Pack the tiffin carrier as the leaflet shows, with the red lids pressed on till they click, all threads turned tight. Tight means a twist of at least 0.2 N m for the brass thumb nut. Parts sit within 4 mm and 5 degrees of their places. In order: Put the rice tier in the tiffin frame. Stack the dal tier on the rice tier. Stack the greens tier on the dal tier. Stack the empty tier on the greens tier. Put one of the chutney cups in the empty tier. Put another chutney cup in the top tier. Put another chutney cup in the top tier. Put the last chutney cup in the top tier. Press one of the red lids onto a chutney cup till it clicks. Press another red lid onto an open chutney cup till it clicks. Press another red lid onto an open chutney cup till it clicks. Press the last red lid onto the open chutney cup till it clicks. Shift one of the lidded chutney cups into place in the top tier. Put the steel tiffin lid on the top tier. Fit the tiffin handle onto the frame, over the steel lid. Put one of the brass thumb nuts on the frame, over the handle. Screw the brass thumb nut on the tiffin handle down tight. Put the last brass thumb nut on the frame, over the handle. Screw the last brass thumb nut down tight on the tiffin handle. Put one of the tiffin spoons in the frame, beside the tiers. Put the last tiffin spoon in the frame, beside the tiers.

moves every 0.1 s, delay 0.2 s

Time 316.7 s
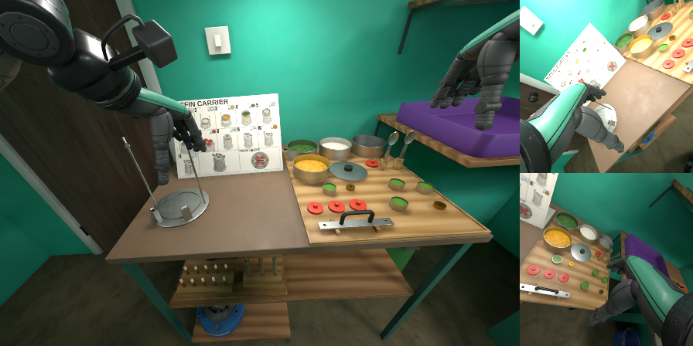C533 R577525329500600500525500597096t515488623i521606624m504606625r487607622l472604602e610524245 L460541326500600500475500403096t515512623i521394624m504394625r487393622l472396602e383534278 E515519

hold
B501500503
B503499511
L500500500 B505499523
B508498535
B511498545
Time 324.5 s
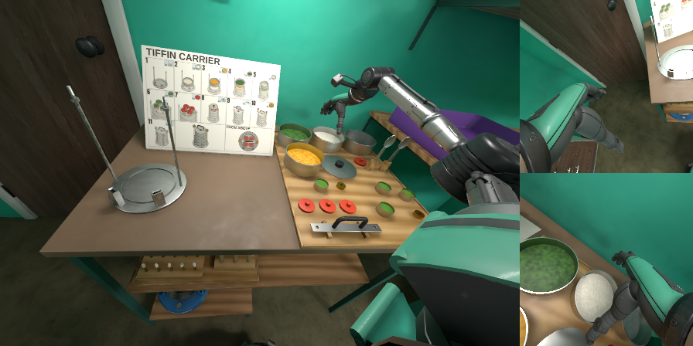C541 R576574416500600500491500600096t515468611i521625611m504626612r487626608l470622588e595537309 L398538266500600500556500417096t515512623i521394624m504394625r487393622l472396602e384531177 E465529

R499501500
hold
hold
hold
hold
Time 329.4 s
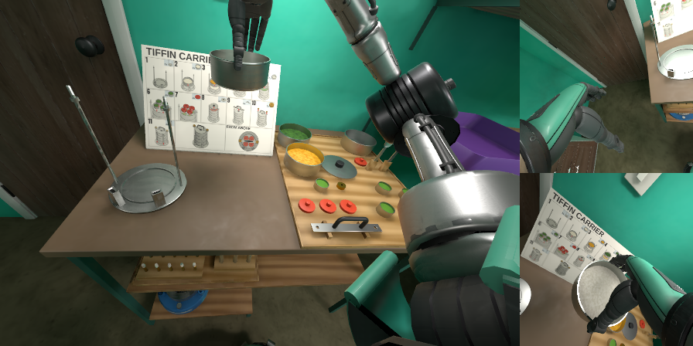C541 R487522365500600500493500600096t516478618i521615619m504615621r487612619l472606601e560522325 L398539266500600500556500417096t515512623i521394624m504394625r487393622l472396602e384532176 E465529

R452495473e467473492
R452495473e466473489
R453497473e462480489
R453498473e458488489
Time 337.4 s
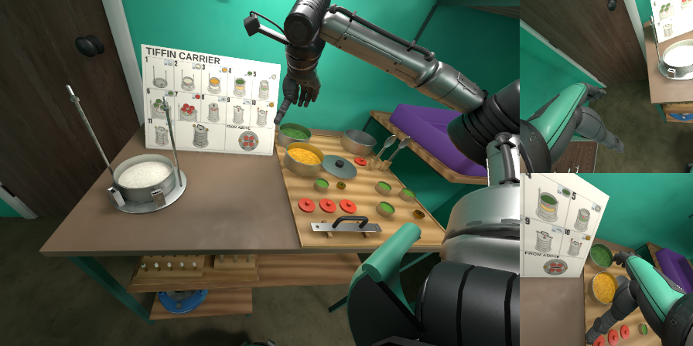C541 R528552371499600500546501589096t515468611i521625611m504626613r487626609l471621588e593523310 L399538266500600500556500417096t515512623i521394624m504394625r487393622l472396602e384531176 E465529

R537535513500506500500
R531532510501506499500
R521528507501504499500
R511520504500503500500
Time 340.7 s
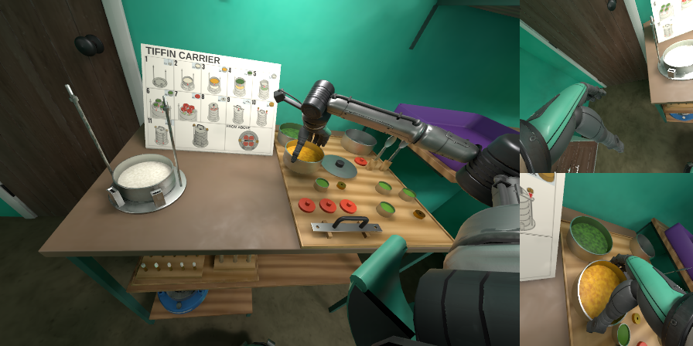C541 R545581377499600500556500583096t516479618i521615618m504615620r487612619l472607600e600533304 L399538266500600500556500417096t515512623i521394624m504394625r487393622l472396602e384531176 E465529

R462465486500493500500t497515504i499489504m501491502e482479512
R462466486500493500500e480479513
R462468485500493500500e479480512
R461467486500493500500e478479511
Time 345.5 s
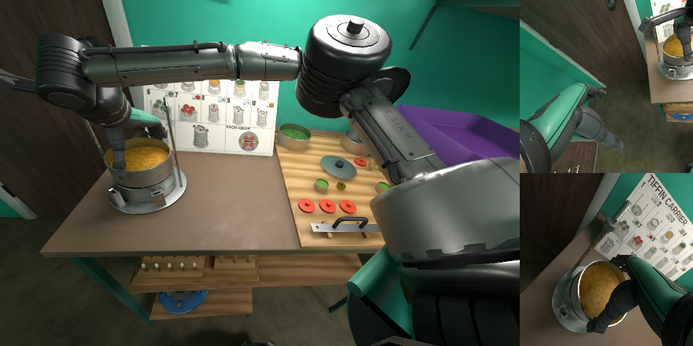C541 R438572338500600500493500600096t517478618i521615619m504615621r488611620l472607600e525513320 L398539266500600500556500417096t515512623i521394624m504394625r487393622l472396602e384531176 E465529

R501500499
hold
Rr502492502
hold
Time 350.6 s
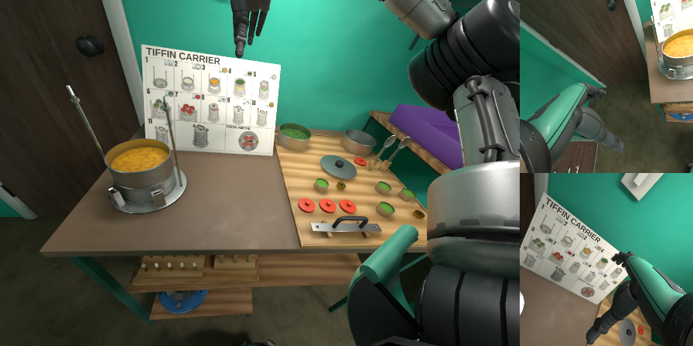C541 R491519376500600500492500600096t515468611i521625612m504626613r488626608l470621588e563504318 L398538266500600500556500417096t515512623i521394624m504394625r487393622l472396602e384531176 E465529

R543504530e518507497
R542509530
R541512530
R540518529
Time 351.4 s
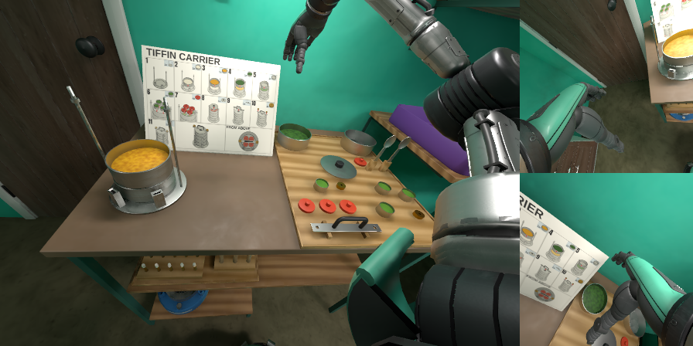C541 R528531403500600500492500600096t515468611i521625612m504626613r488626608l470621588e578515317 L398539266500600500556500417096t515512623i521394624m504394625r487393622l472396602e384531176 E465529

R526541518e512513497
R521544514e511515498
R517548511500499500500
R512549508
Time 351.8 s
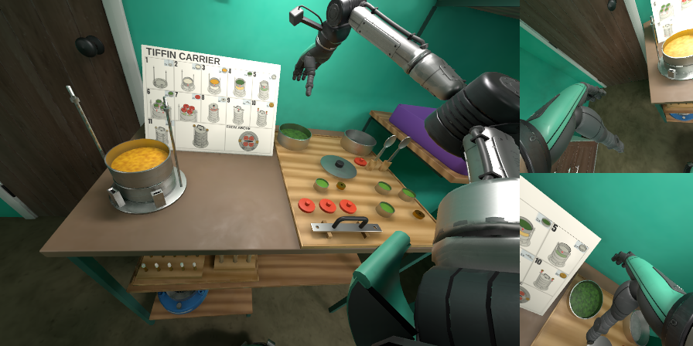C541 R539546411500600500492500600096t515468611i521625612m504626613r488626608l470621588e582519316 L398538266500600500556500417096t515512623i521394624m504394625r487393622l472396602e384531176 E465529

R508549505
R505542503
R502533501
R501521500
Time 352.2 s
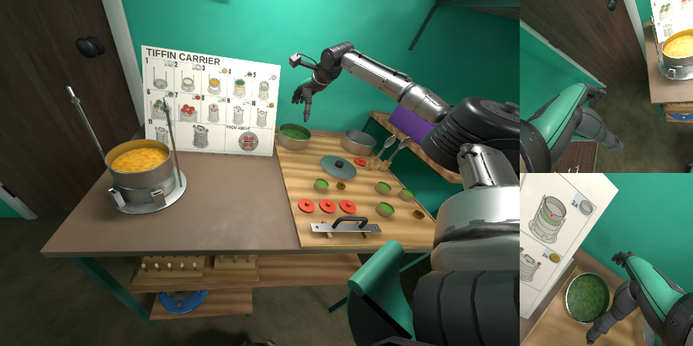C541 R543567414500600499491501600096t515468611i521625612m504626613r488626608l470621588e586526316 L398539266500600500556500417096t515512623i521394624m504394625r487393622l472396602e384531176 E465529

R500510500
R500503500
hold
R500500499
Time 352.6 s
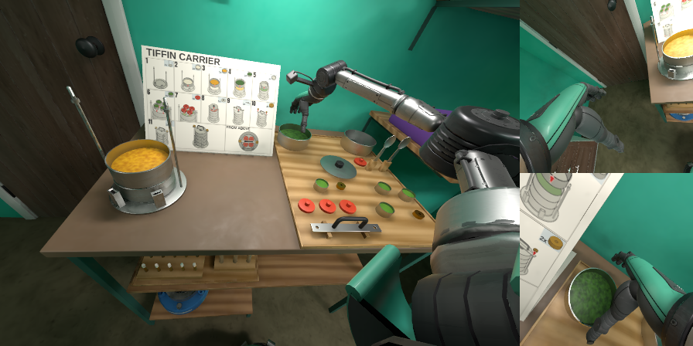C541 R544575415500600500491500600096t515468611i521625612m504626613r488626608l470621588e586529315 L398539266500600500556500417096t515512623i521394624m504394625r487393622l472396602e384531176 E465529

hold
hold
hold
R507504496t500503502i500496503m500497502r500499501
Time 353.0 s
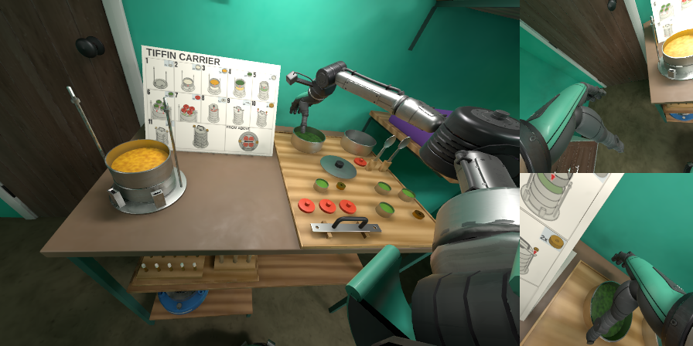C541 R544575415500600500491500600096t515468611i521625612m504626613r488626608l470621588e587530315 L398539266500600500556500417096t515512623i521394624m504394625r487393622l472396602e384531176 E465529

R514510493t500506504i500493505m500494504r500496504l501498502
R513517494i500493505
R507521497i500493504m500495504r500495504l501498502
R502519499i500494504m500495504r500494504l501498502
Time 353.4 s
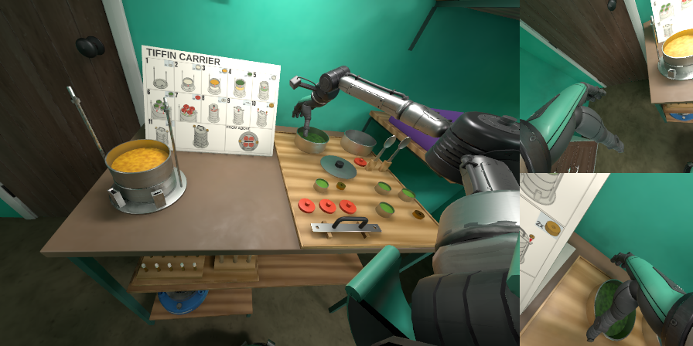C541 R547578413500600500491500600096t515472614i521620615m504622615r488624611l471621588e589531314 L398539266500600500556500417096t515512623i521394624m504394625r487393622l472396602e384531176 E465529

R500514500i500495503m500495503r500494504l501498502
R500507499t500501500i500496503m500494503r500495503l500498502
Rt500502501i500495503m500495503r500495503l500498503
R500499500t500504502i500495503m500496503r500495503l500498503
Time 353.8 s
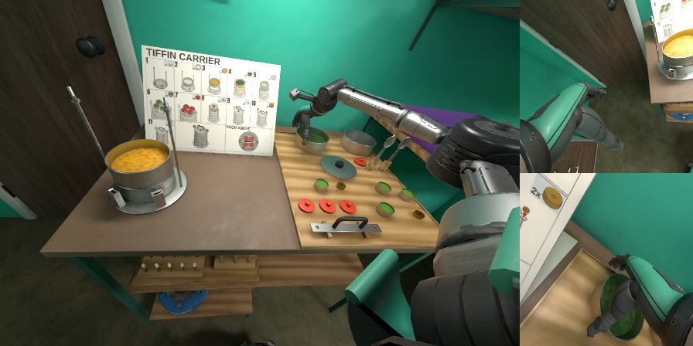C541 R548586412500600500491500600096t515475615i521613620m504616620r488617616l472618591e591533313 L398539266500600500556500417096t515512623i521394624m504394625r487393622l472396602e384531176 E465529

Rt500504503i500494503m500496503r500496503l500497503
Rt500504503i500494503m500495503r500496503l501496504
Rt500504502m500495502r500495503l500495504
Rt500504502i500496502m500495502r500494502l500495504
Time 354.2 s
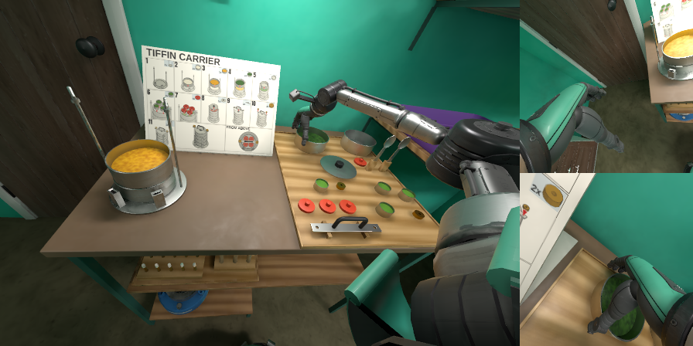C541 R548586412500600500491500600096t515478618i521608623m504611623r488612619l472614595e591533313 L398539266500600500556500417096t515512623i521394624m504394625r487393622l472396602e384531176 E465529

Rt500506503i500496501m500495501r500494501
Ri500494501r500495500l500496503
Rt500505503i500494500m500495500r500495500l500494504
Rt500504502m500496500r500499500l500493504
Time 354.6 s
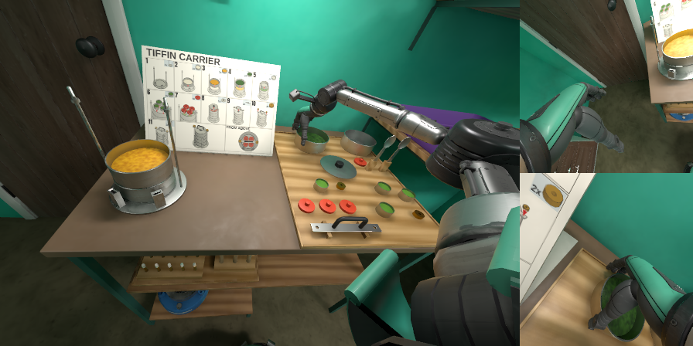C541 R548586412500600500491500600096t515484621i521602625m504604625r488605621l472609599e590533313 L398539266500600500556500417096t515512623i521394624m504394625r487393622l472396602e384531176 E465529

Rt500504502i501496500m500496500
Rt500504502i501495500m500495500
Rt500504501l500501500
Ri500496500m500495500
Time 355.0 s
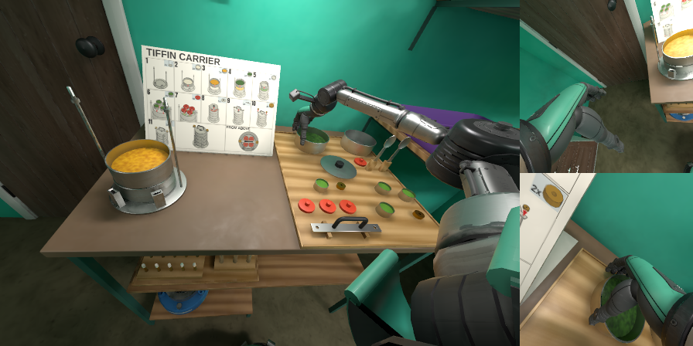C541 R548586412500600500491500600094t515489623i521595625m504600625r488603621l472601604e590533313 L398539266500600500556500417096t515512623i521394624m504394625r487393622l472396602e384531176 E465529

Rt500506501i500495500m499495500
Rm499495500l500499501
Rt500501500i500495500m500495500
Rt500494499i500514500m500512500r500501500l500501500
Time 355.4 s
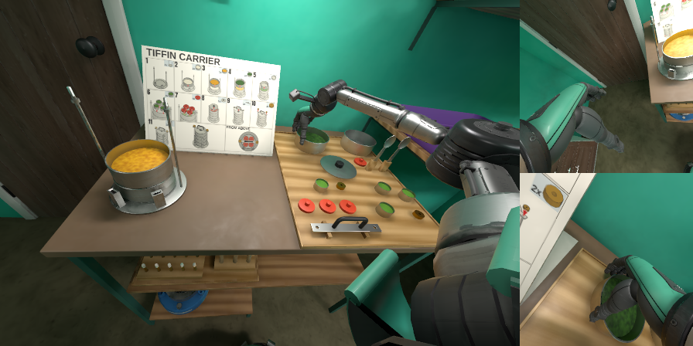C541 R548586412500600500491500600082t515494625i521589625m504594625r488604621l472603603e591533313 L398539266500600500556500417096t515512623i521394624m504394625r487393622l472396602e384531176 E465529

Rt500487496i500522497m500522497r500507499l500507496
Rt500484493i500525493m500527493r500512495l500511492
Rt500485492i500520489m500519490r500514492l500514489
Rt499484490i500517489m500514489r500514490l499515487
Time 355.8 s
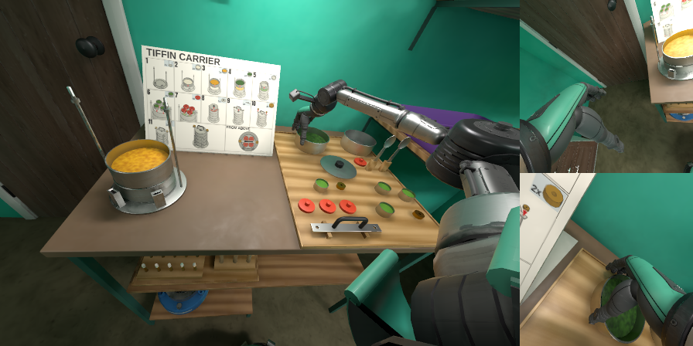C541 R548586412500600500491500600096t515487623i521605625m504608625r488607621l472605602e590533313 L398539266500600500556500417096t515512623i521394624m504394625r487393622l472396602e384531176 E465529

Ri500514490l499510491
Rt500493495i500508494r500508494l499505495
Ri500504497
hold
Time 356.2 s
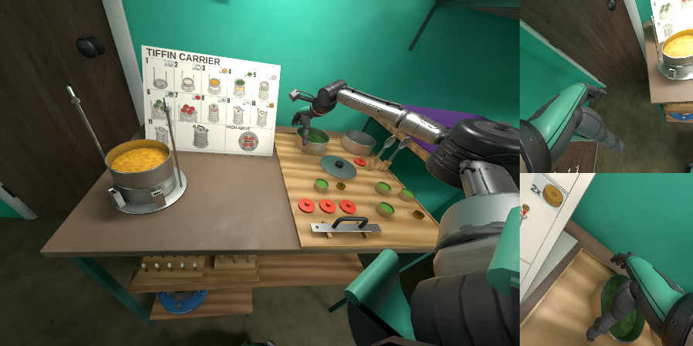C541 R548586412500600500491500600096t515469612i521623613m504625613r488623611l471621588e591533313 L398539266500600500556500417096t515512623i521394624m504394625r487393622l472396602e384531176 E465529

Ri500500499
R500497500
R500489500
R500480500
R500473499e501491499
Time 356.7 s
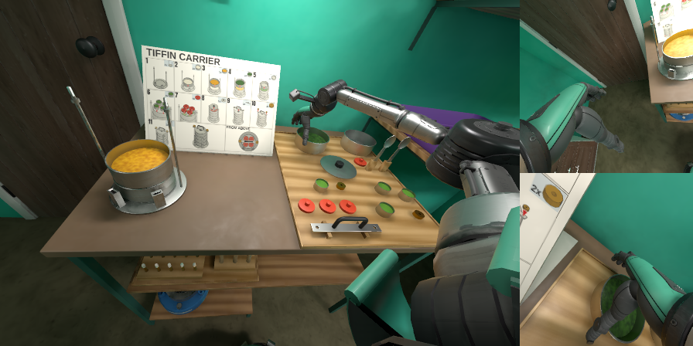C541 R548585412500600500491500600096t515468611i521625611m504626612r488626608l471621589e590533313 L398539266500600500556500417096t515512623i521394624m504394625r487393622l472396602e384531176 E465529

R500474499
R500483500
hold
hold
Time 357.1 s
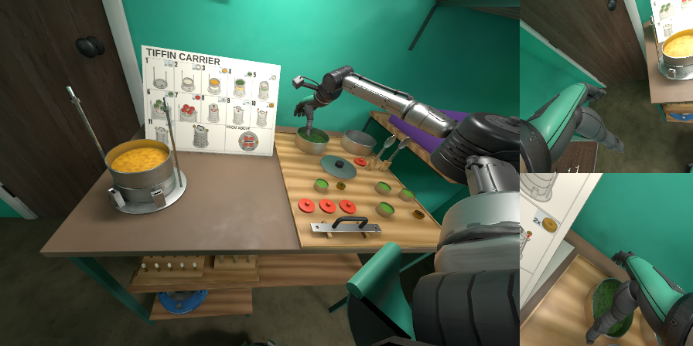C541 R548575412500600500491500600096t515468611i521625611m504626612r488626608l471621589e591530313 L398539266500600500556500417096t515512623i521394624m504394625r487393622l472396602e384531176 E465529

R500501500
R500501500
hold
hold
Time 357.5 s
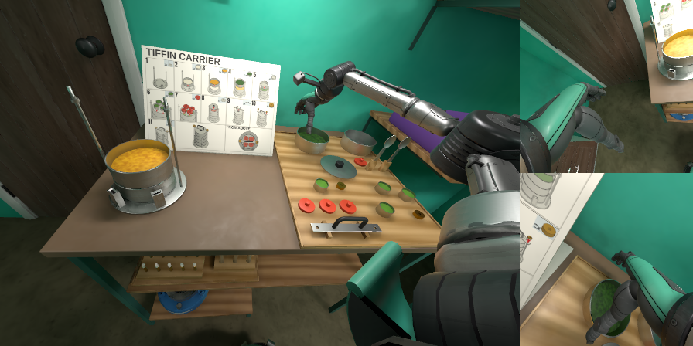C541 R548574412500600500491500600096t515468611i521625611m504626612r488626608l471621589e590530313 L398539266500600500556500417096t515512623i521394624m504394625r487393622l472396602e384531176 E465529

R509497499
R518495498
R525494497
R526495497
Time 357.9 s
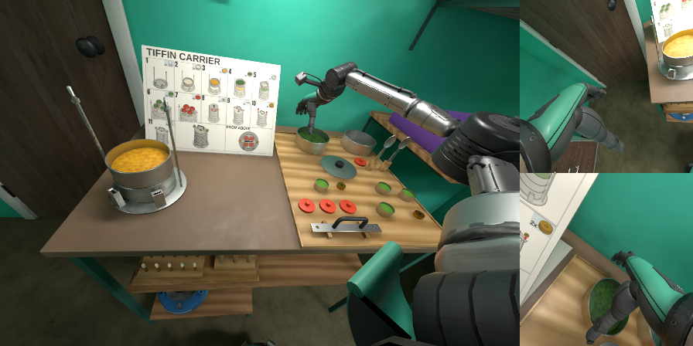C541 R551574412500600500491500600096t515468611i521625611m504626612r488626608l471621589e591530312 L398539266500600500556500417096t515512623i521394624m504394625r487393622l472396602e384531176 E465529

R521500498
R513506499
R506507499
R502504500
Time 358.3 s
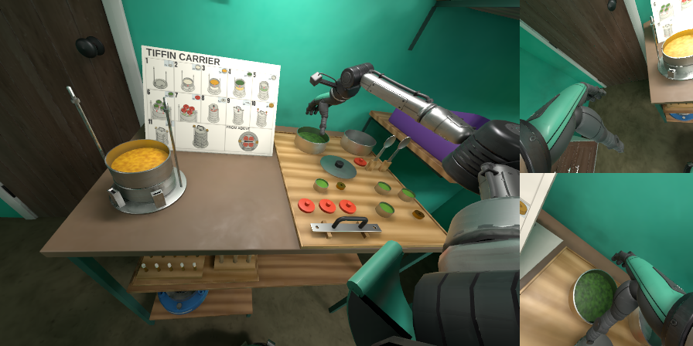C541 R561574411500600500491500600096t515468611i521625611m504626612r488626608l471621589e595532309 L398539266500600500556500417096t515512623i521394624m504394625r487393622l472396602e384531176 E465529

R500501500
hold
hold
hold
R501513500t500506504i500495504m500495504r500496504l501495505
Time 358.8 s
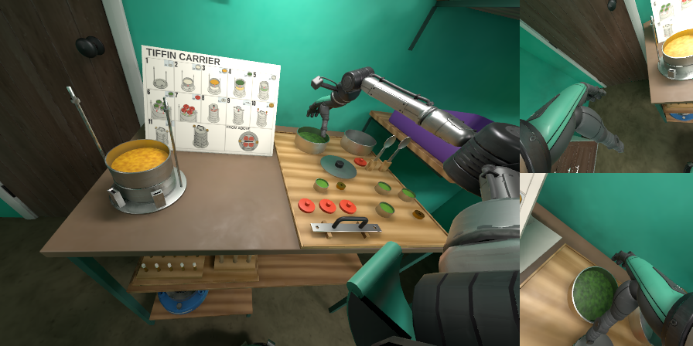C541 R561575411500600500491500600096t515468611i521625611m504626612r488626608l471621589e596532309 L398539266500600500556500417096t515512623i521394624m504394625r487393622l472396602e384531176 E465529

R501526500
R501528500t500505503i500495504m500495504r500495504l501495505
R500520500i500495504m500495504r500494504l500495505
R500511499i500495503m500495503r500494504l500495504
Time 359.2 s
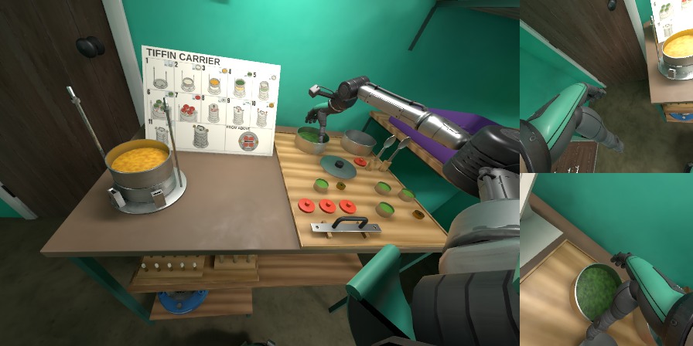C541 R561582411500600500491501600096t515473614i521621614m504622616r488623611l472616593e596533309 L398539266500600500556500417096t515512623i521394624m504394625r487393622l472396602e384531176 E465529

Ri500495504m500495504l500495504
Rt500496497i500499500m500495503r500495503l500496503
Rt500502501i500498501m500499500r500495503l500499501
Rt500510505i499494502m500498500
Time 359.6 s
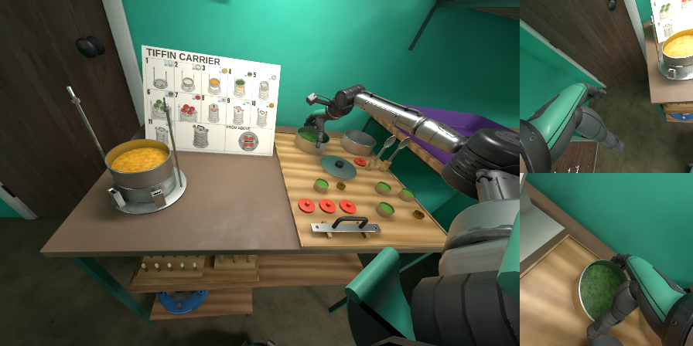C541 R561586411500600500491500600096t515474615i521618617m504617619r488617616l472610598e596534309 L398539266500600500556500417096t515512623i521394624m504394625r487393622l472396602e384531176 E465529

Rt500518508i499491504m500496500
Rt500517507i499490504m500494501
Rt500517506i500487505m500490503r500496501l500498501
Rt499516505i500486505l500497502
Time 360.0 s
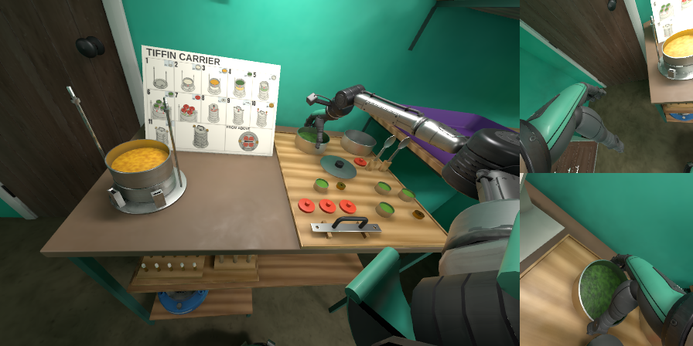C541 R561586411500600500491500600096t516477617i521616618m504616619r488614618l472610599e596534309 L398539266500600500556500417096t515512623i521394624m504394625r487393622l472396602e384531176 E465529

Rt499515505
R500498500t498515505
R499486500
R497471499
R491458495
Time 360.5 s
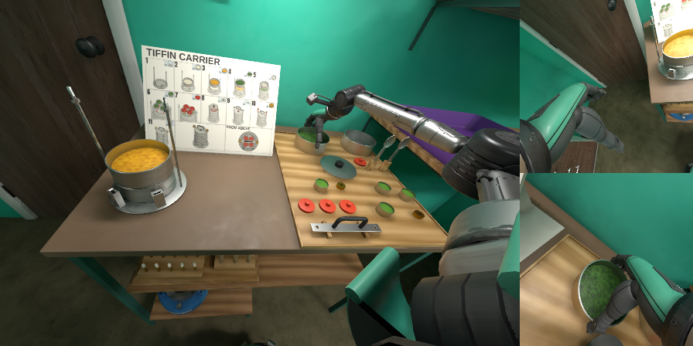C541 R561586411500600500491500600096t516477617i521615618m504615620r487612618l472607600e596534308 L398539266500600500556500417096t515512623i521394624m504394625r487393622l472396602e384531176 E465529

R485452491t498514504
R478453487
R472457483
R467462480e496490503
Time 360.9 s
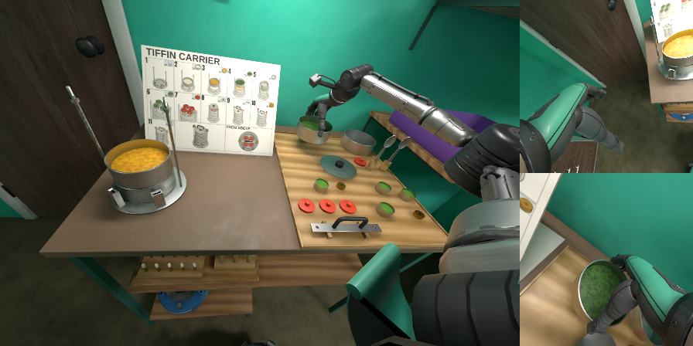C541 R558571409500600500491500600096t516477617i522615618m504615620r487612618l472607601e596532308 L398538266500600500556500417096t515512623i521394624m504394625r487393622l472396602e384531176 E465529

R465465479500500500500t497512504i499487505m501490502r501497501e493489503
R463468478e491488504
R462473476e490488506
R459474476
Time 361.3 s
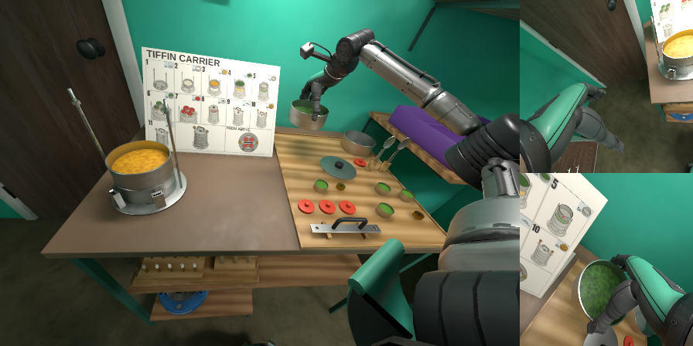C541 R542553400500600500491500600096t516478617i522615618m504615620r487612618l472607601e593528310 L398539267500600500556500417096t515512623i521394624m504394625r487393622l472396602e384532176 E465529

R459475476
R459477475
R459478474500501500500t497511504
R458480474
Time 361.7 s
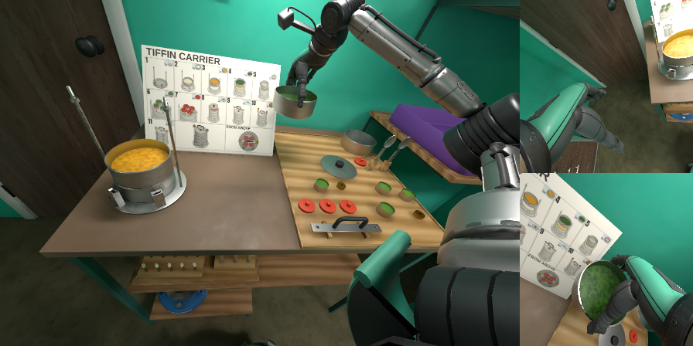C541 R528544391500600500491500600096t515477617i522615619m504615621r488612618l472607601e590523312 L398538266500600500556500417096t515512623i521394624m504394625r487393622l472396602e384531176 E465529

R457481475e478482508
R457483474e476480507
R458483474e475481506
R458485474t499512503i498488504m500490502r501497501e472483506
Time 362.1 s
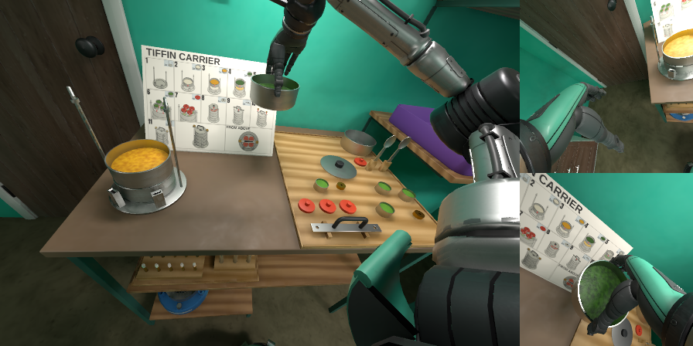C541 R509536380500600501492499600096t515476617i522614619m504614621r488612618l472607601e581517316 L398539266500600500556500417096t515512623i521394624m504394625r487393622l472396602e384531176 E465529

R457485474e469484506
R456485474e467483504
R456486473499500500500t498511504i499487505r501496502e465482502
R457487473e464483500
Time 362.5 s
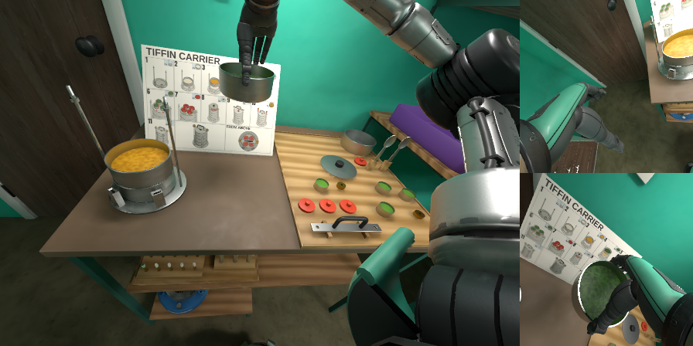C541 R491529369500600501492499600096t516478617i521615619m504615621r488612618l472607601e570509318 L398538266500600500556500417096t515512623i521394624m504394625r487393622l472396602e384531176 E465529

R456488473e463486499
R456490473r502494502e462487497
R456491473e460487494
R456491473e459487491
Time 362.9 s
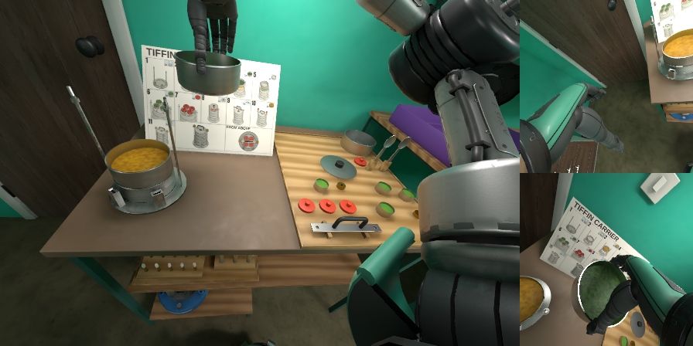C541 R472524358500600500492500600096t516476617i521615619m504614621r488611619l472607601e554502319 L398538266500600500556500417096t515512623i521394624m504394625r487393622l472396602e384531176 E465529

R456492473
R457494474
R461498476
R470503482
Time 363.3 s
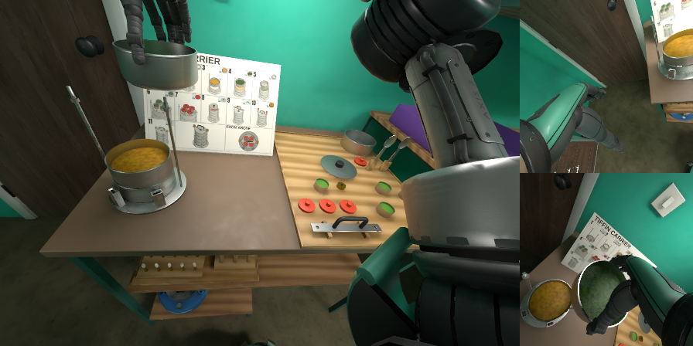C541 R450521345500600500492500600096t516476617i522614619m504614621r488611619l472607601e532497314 L398538266500600500556500417096t515512623i521394624m504394625r487393622l472396602e384531176 E465529

R480507488
R491507494
R498503498e499499499
Rt496512504m500490503e502497499
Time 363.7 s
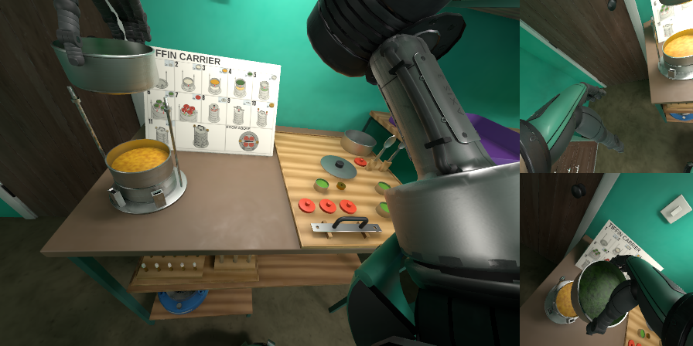C541 R439523338500600500492500600096t516476617i522614619m504614621r488611619l472607601e524497311 L398539266500600500556500417096t515512623i521394624m504394625r487393622l472396602e384531176 E465529

hold
R501499499
hold
hold
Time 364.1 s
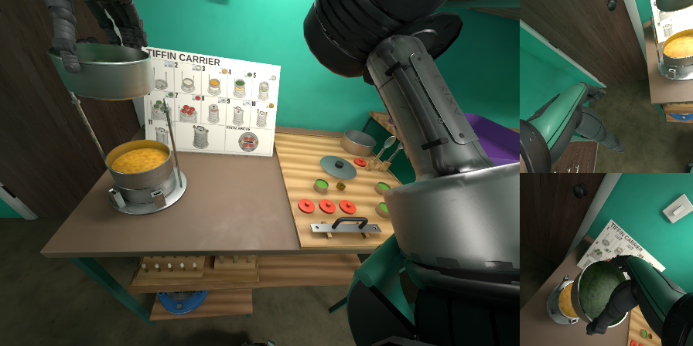C541 R438524338500600500492500600096t516476617i522614619m504614622r488611619l472607601e523497311 L398539267500600500556500417096t515512623i521394624m504394625r487393622l472396602e384531176 E465529

hold
hold
hold
R501498499
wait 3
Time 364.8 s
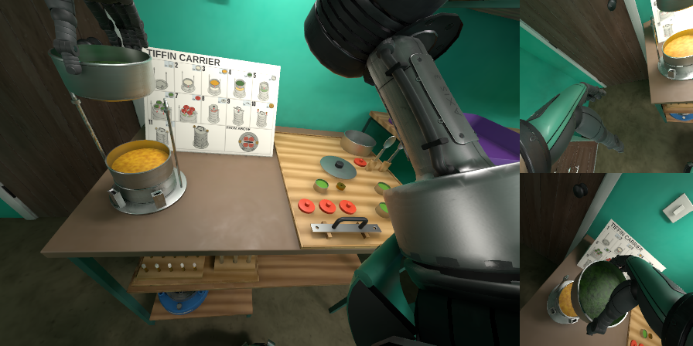C541 R438524338500600500492500600096t516476617i522614619m504614622r488611619l472607601e523497311 L398539266500600500556500417096t515512623i521394624m504394625r487393622l472396602e384531176 E465529

R500509500
R499521501
R500533501500501500500
R500538501
R501541500r502494502e503514509
